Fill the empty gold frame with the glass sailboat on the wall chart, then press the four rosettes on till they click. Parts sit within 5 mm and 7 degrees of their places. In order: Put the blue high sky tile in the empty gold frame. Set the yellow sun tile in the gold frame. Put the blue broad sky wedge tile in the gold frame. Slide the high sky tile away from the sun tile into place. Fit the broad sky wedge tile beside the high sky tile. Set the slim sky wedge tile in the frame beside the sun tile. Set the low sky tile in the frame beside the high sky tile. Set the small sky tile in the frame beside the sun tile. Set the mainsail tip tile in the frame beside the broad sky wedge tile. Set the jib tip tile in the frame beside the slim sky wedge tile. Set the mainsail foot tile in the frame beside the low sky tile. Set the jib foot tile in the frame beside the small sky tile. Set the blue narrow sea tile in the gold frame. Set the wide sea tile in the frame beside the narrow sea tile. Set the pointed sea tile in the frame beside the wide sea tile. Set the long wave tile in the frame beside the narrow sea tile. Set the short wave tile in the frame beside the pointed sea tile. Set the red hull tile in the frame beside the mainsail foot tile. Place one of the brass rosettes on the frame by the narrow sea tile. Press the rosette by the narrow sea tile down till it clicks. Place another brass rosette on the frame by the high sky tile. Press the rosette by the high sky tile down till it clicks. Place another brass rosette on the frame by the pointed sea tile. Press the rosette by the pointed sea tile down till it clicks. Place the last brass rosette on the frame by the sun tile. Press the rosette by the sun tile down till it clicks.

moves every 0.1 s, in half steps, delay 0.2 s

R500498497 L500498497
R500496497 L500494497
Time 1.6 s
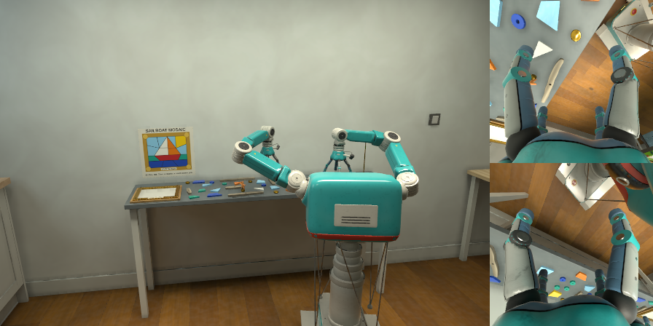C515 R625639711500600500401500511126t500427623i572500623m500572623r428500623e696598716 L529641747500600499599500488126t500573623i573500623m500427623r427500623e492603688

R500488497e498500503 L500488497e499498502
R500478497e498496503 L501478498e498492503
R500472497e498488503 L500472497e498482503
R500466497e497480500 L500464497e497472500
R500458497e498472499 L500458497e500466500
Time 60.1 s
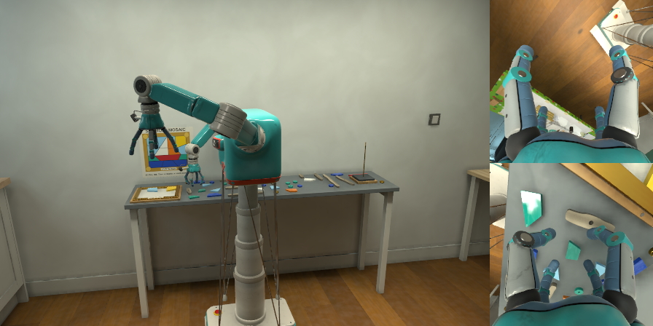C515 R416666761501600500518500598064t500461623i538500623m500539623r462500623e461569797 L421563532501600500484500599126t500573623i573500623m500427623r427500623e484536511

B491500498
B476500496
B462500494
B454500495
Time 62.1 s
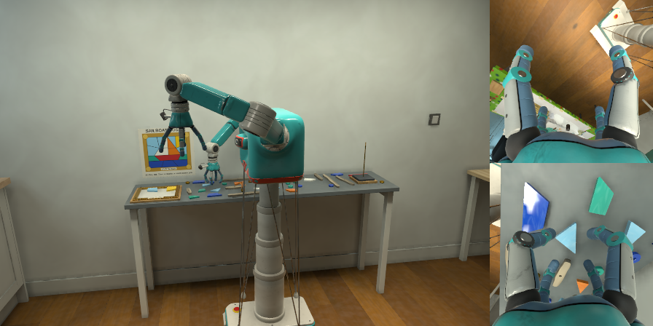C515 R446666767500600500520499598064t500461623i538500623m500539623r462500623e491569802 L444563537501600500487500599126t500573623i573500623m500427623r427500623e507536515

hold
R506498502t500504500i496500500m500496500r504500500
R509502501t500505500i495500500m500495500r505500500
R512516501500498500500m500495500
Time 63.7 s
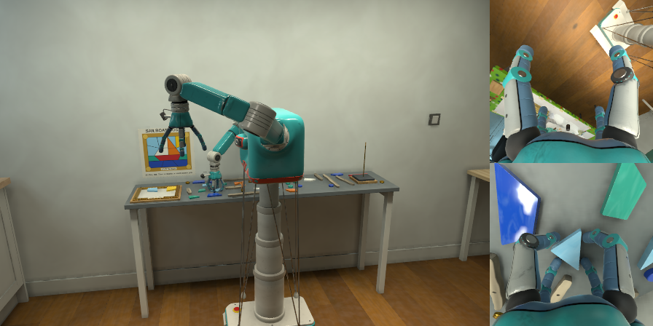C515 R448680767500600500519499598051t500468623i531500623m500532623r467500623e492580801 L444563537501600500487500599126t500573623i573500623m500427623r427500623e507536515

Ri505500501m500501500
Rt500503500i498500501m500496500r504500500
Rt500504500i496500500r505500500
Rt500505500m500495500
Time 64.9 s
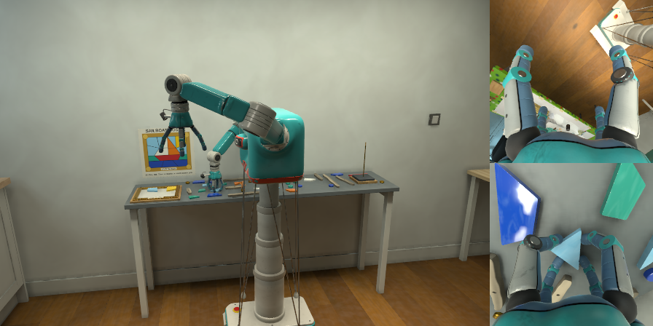C515 R448680767500600501519499598039t500474623i526500623m500527623r473500623e492580801 L444563537501600500487500599126t500573623i573500623m500427623r427500623e507536515

Rt500510496i486500494r516500494
Ri487500495
R503496500i488500495
R502490501
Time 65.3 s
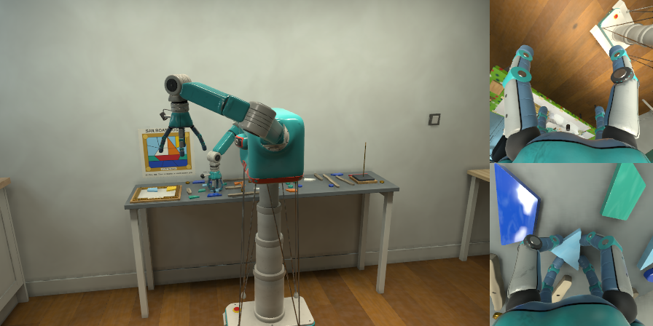C515 R448680767500600500519500598036t500475623i524500622m500524622r474500623e492580801 L444563537501600500487500599126t500573623i573500623m500427623r427500623e507536515

R500480500500498500500r516500494
R497468500500494500500
R492446501500478500500
R483430503500458500500
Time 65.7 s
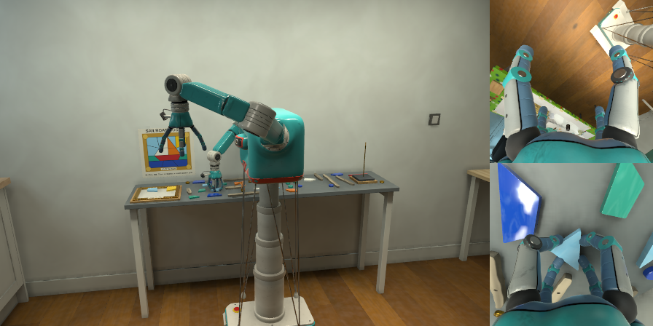C515 R448679767501600500519500598036t500475623i524500622m500524622r474500623e492579801 L444563538501600500487500599126t500573623i573500623m500427623r427500623e507536515

R471448506500434500500m499487495
R463480508498414499500
R460496508498402499500m499487495
R460498508498400499500m499487495r516499494
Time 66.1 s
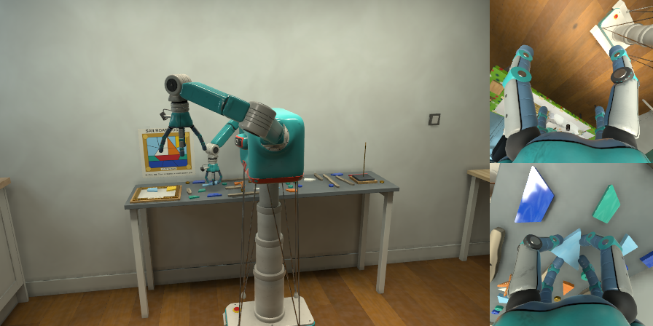C515 R444667768500600501489499599036t500475623i524500622m500524622r474500623e491570802 L444563537501600500487500599126t500573623i573500623m500427623r427500623e507536515

R460496508500400500500t500510496m498487495r516499494
R460496508500398500500i489499496m498487496r516499494
R460496508498398499500i489499496m498488496r516499494
R460496508498398499500i489499495m498487495
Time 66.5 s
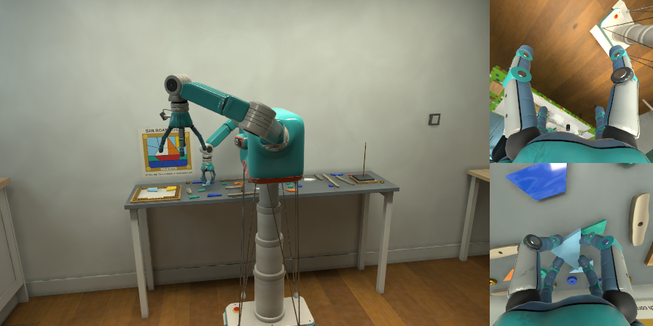C515 R435667770501600501426500567036t500475623i524500622m500524622r474500623e486573800 L444563537501600500487500599126t500573623i573500623m500427623r427500623e507536515

R460496508500400500500i488499496m498487495r516499494
R460496508499398502500i488499496m498487495r516499494
R461498506498398499500i489499496m498487495r516499494
R461496509500400500500i488499495m498487495r516499494e472508487
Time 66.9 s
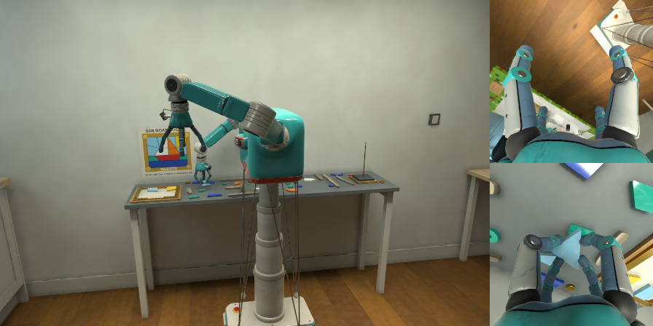C515 R425667772500600501401500490036t500475623i524500622m500524623r474500623e481576798 L444563537501600500487500599126t500573623i573500623m500427623r427500623e507536515

R460496508500400500500i488499495m498487495r516499494e470506486
R459496510500398500500i488499495m497487495r516499494
R460496508498398499500i489499496m497487495r516499494
R461496509498400499500i489499496m497487495r516499494
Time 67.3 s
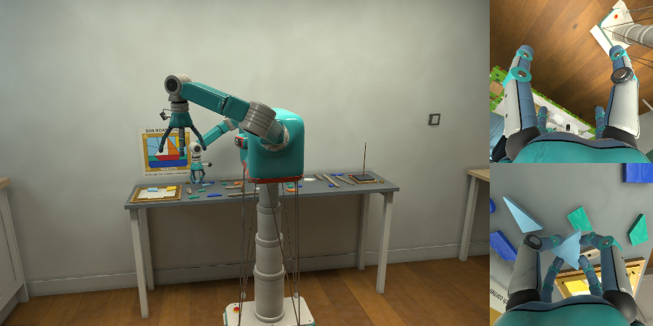C515 R417667773500600501434501425036t500475623i524500622m500524623r474500623e475578795 L444563537501600500487500599126t500573623i573500623m500427623r427500623e507536515

R463496508500404500500i489499496m497487495r516499494
R465496507500410500500i489499496m497487495r516499494
R474496506500432500500i489499496m497487495r516499494
R483498503500458500500i489499496m497487495r516499494
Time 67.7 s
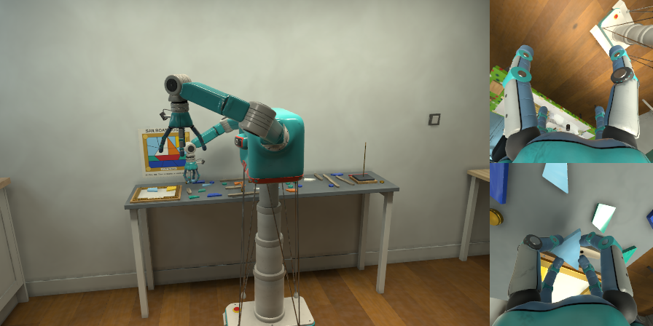C515 R409666775501600500492500400036t500475623i524500622m500524623r474500623e471580793 L444563537501600500487500599126t500573623i573500623m500427623r427500623e507536515

R492498501500478500500i489499496m497488495r517499494
Ri489499496m497488495r517499494
R503496500i489499496m497488495r516499494
Ri489498496m497488495r516499494
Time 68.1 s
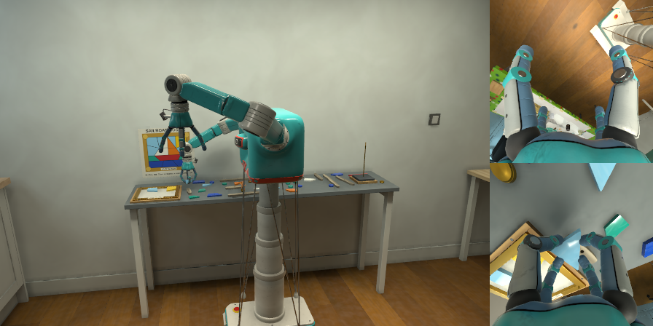C515 R405666776501600501528500404036t500475623i524500622m500524623r474500623e468582791 L444563537501600500487500599126t500573623i573500623m500427623r427500623e507536515

Ri489498496m497488495r516498494 B501500500
Ri489498496m497488495r516498493 B507500500
Ri489498496m497488495r516498493 B519500499
Ri490498496m497488495r516498493 B533500499
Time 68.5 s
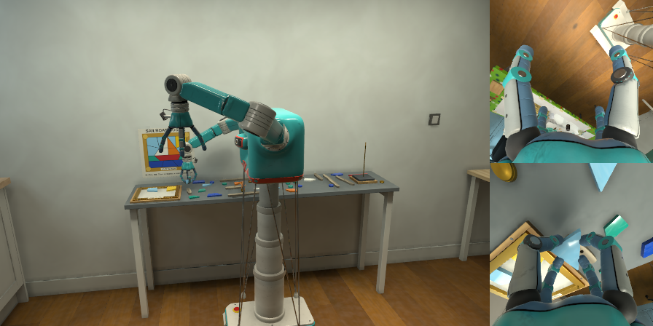C515 R405666776501600501528500404036t500475623i524500622m500524623r474500623e467582791 L443563537501600500487500599126t500573623i573500623m500427623r427500623e505536515

Ri490498496m497488495r516498494 B544500498
Ri490498496m496488495r516498494 B553500498
Ri489498496m496488495r516498494 B559500497
Ri490498496m496488496r516498494 B561500496
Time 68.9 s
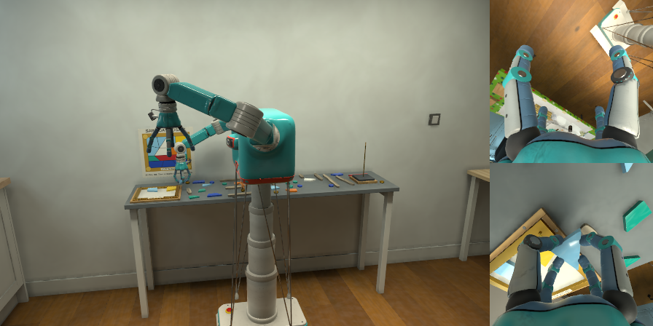C515 R392666774501600501528500404036t500475623i524500622m500524623r475500623e455582789 L431563536501600500487500599126t500573623i573500623m500427623r427500623e493536513

Ri490498496m496488496r516498494 B560499496
Ri490498496m496488496r516498494 B554499498
Ri490498496m496488495r516498493 B546499501
Ri490498496m496488495r516498493 B534499503
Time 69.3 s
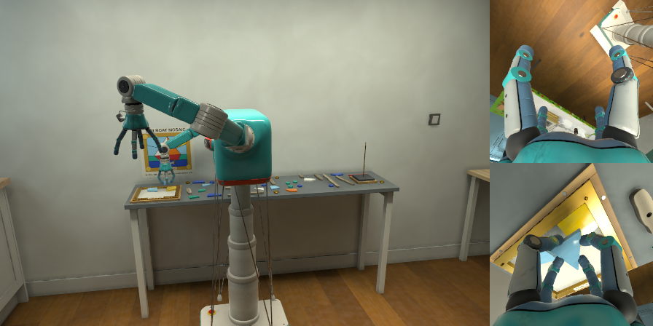C515 R365666772501600501527500404036t500475623i524500622m500524623r475500623e427582786 L400564533501600500489500599126t500573623i573500623m500427623r427500623e461536509

Ri490498496m496488495r516498493 B520499503
Ri490498496m496488495r516498494
Ri490498496m496488495r516498494
Ri490498496m496488495r516498494
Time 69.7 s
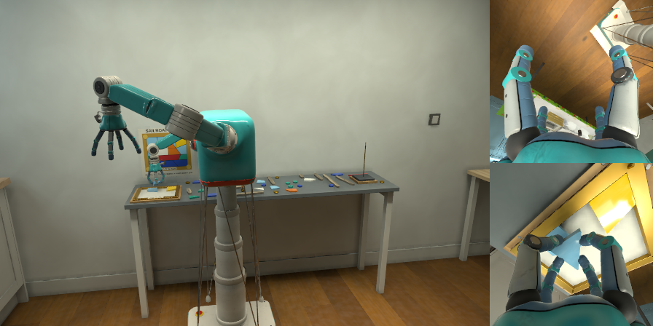C515 R353666771501600501527500404036t500475623i524500622m500524623r475500623e417582785 L388564532501600500488500599126t500573623i573500623m500427623r427500623e452536508

Ri490498497m496488496r516498494
Rt500511496i490498497m496488496r516498494
Ri490498497m496488496r516498494
Ri490498496m496488495r516498493
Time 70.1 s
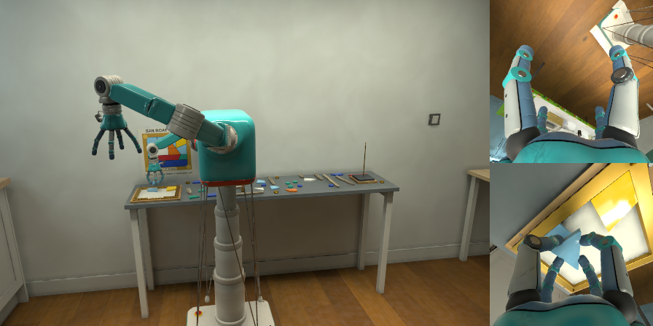C515 R353666770501600501527500404036t500475623i524500622m500524623r475500623e417582785 L389563532501600500488500599126t500573623i573500623m500427623r427500623e452536508

Ri490498496m496488495r516498493
Ri490498496m496488495r516498493
Rt499510496i490498496m496488495r516498494
Ri490498496m496488495r515498494
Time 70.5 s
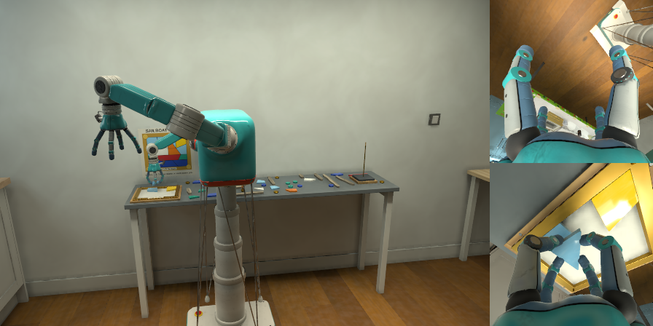C515 R353666770501600501527500404036t500475623i524500623m500524623r475500623e417582784 L389563531501600500488500599126t500573623i573500623m500427623r427500623e452536508

Ri490498496m496488495r515498494
Ri490498496m496489496r516498494
Ri491498496m496489496r516498494
Ri491498497m495489496r516498494
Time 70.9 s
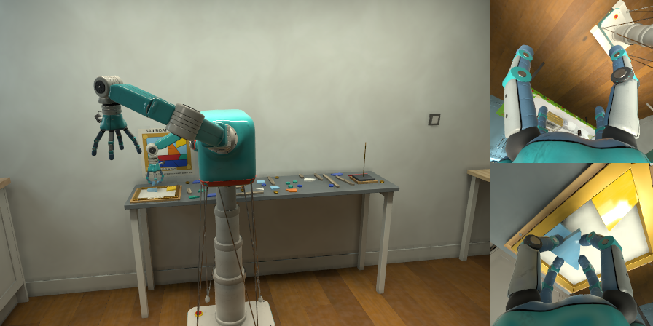C515 R353666770501600501527500404036t500475623i524500623m500524623r475500623e417582784 L389563531501600500488500599126t500573623i573500623m500427623r427500623e452536508

Ri491498497m495489496r516498494
Ri491498497m495489496r516498494
R504502498i490498497m495489496r516498494
R509512494t499511496i490498497m495489496r516498494
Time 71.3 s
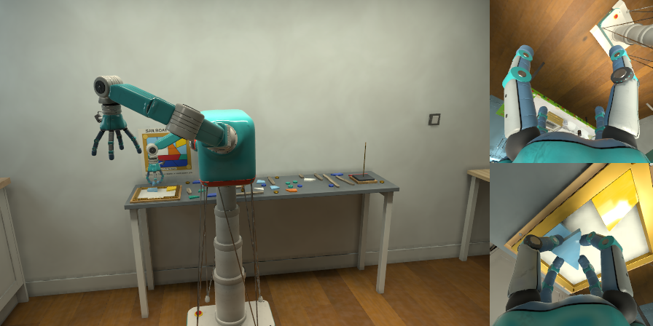C515 R353666770501600501527500404036t500475623i524500623m500524623r475500623e417582784 L389563531501600500488500599126t500573623i573500623m500427623r427500623e452536508

R510526493i491498497m495489496r516498494
R508542496i491498497m495489496r516498494
R504548501i491498497m495489496r516498494
R502538501i491498497m495489496r516498494
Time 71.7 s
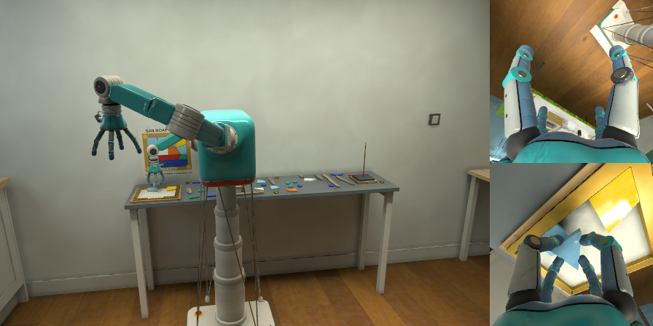C515 R354670769501600501527500404036t500475623i524500623m500524623r475500623e417585784 L389563531501600500488500599126t500573623i573500623m500427623r427500623e452536508

R500520500i491498497m495489496r516498494
R504516501t499510496i490498496m495489496r515498495
Ri490498496m495489496r515498495
Ri487500495m500486495
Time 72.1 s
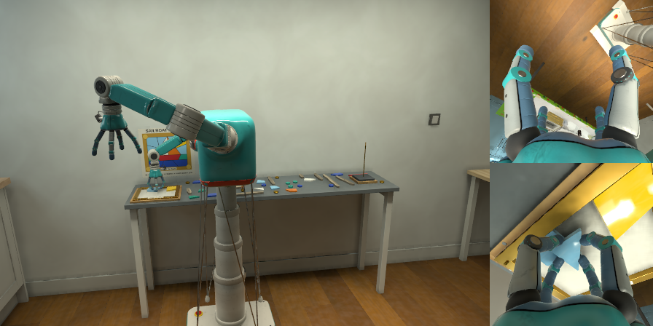C515 R354676769500600501527501404036t500475623i525500623m500524622r475500622e416588782 L390563531501600500488500599126t500573623i573500623m500427623r427500623e452536508

hold
hold
R504506501
R503498500
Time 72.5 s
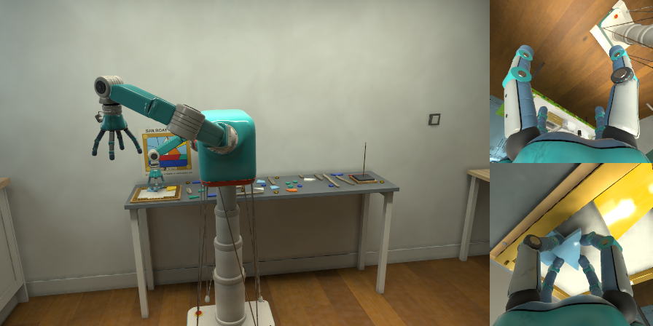C515 R354676769500600501527501404036t500475622i524500623m500524622r475500622e416587783 L390564531501600500488500599126t500573623i573500623m500427623r427500623e452536508

R503488500
R505478496
R510476483
R519484467
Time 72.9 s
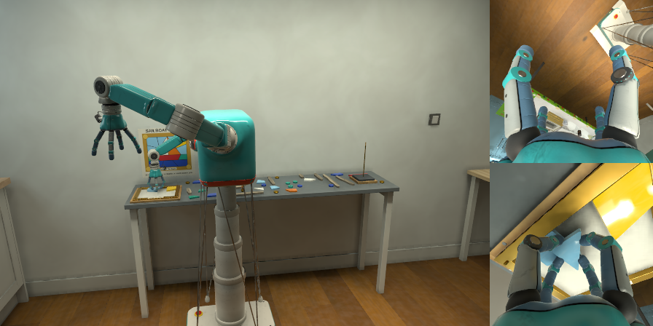C515 R355675769501600501527500404036t500475623i524500623m500524622r474500623e417586783 L389563532501600500488500599126t500573623i573500623m500427623r427500623e452536508

R530492448
R537496438
R532496449
R523498467
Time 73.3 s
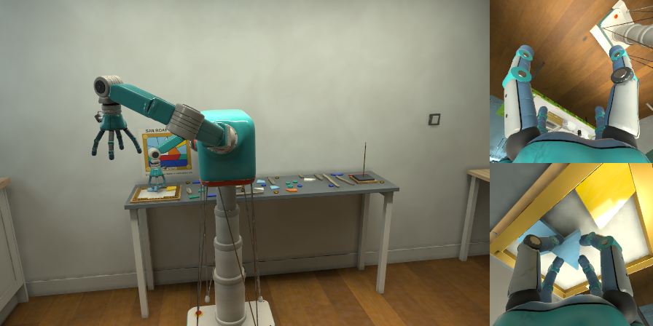C515 R359672761501600501527501404036t500475623i524500623m500524622r474500623e418585785 L389563532501600500488500599126t500573623i573500623m500427623r427500623e452536508

R510498485
R503498495t500509497r517500493
hold
hold
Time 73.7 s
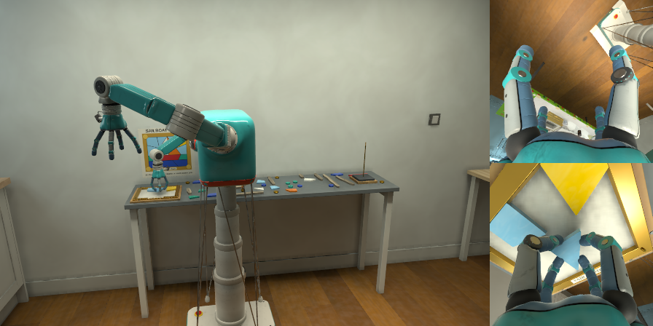C515 R363672755501600501527501404036t500475623i524500623m500524622r474500623e419585785 L389563531501600500488500599126t500573623i573500623m500427623r427500623e452536508

hold
R502502501
R502508501
R502518501
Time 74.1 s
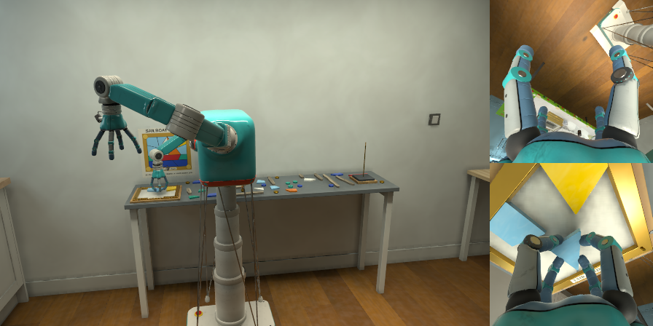C515 R363672754501600501527500404036t500475623i524500623m500524622r474500623e419585785 L389563531501600500488500599126t500573623i573500623m500427623r427500623e452536508

R502524501
R501520498
R501512498t500510496m499487495
Ri488499495m499487495
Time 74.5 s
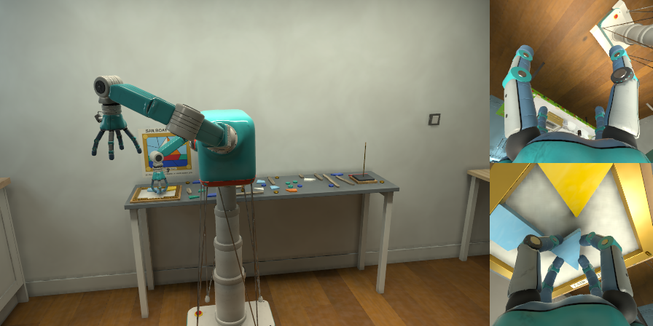C515 R363677755501600501527500404036t500475623i524500623m500524622r474500623e418588784 L389563531501600500488500599126t500573623i573500623m500427623r427500623e452536508

R502500501m499487495
Rm499487494r516499493
Rm499487494r516499493
Ri489499496m498487495
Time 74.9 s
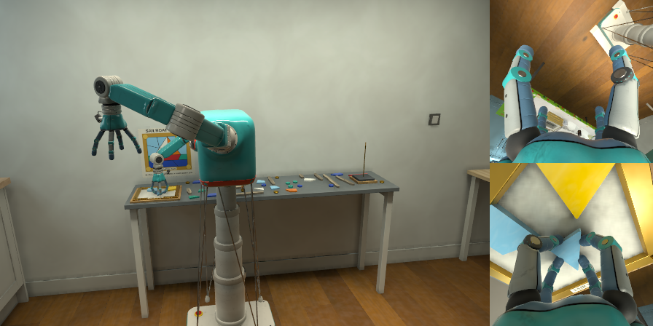C515 R363678754501600501527500404036t500475623i524500622m500524622r474500623e418588783 L389563531501600500488500599126t500573623i573500623m500427623r427500623e452536508

Rm498487495
Ri489499495m498487495
Ri489499496m498487495r516499494
Rt500507498i491499497m499490497r512499496
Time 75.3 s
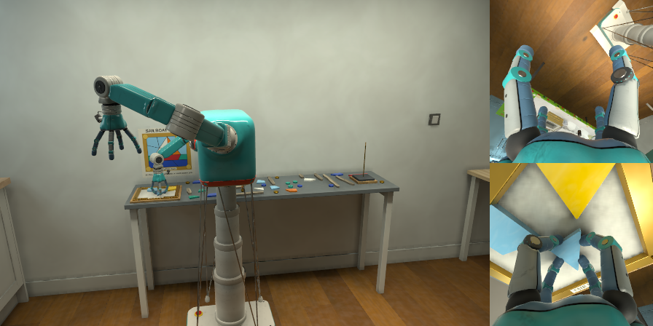C515 R363678754501600501527500404036t500475623i524500622m500524622r474500623e418588783 L389563531501600500488500599126t500573623i573500623m500427623r427500623e452536508

Rt500502499i497500499m500497499r504500499
Rt500499500i501500500m500501500r499500500
Rt500498500i502500500m500502500r498500500
Rt500497500i503500500m500503500r497500500
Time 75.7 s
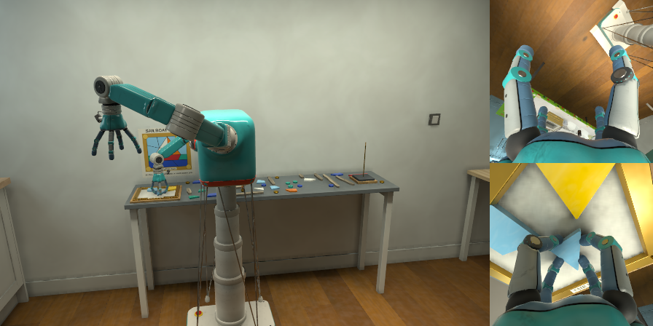C515 R363678754501600501527500404037t500474623i525500623m500524623r474500623e418588783 L389563531501600500488500599126t500573623i573500623m500427623r427500623e452536508

Rt500496500i504500500m500504500r496500500
Rt500489500i512500500m500513500r487500500
Rr486500500
Ri509500500r486500500
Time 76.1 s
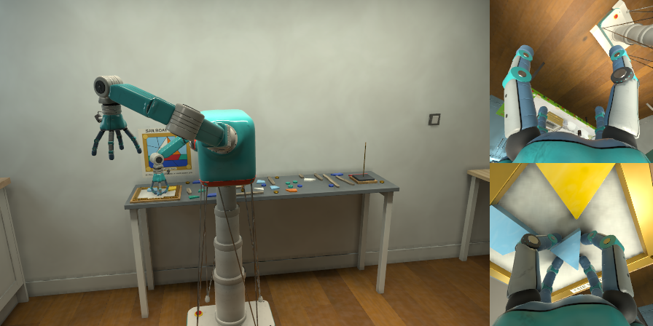C515 R363678755501600501527500404045t500470623i528500623m500528623r471500623e418588783 L389563531501600500488500599126t500573623i573500623m500427623r427500623e452536508

Rm500504500r489500500
hold
R500496500
R500490500r498500500
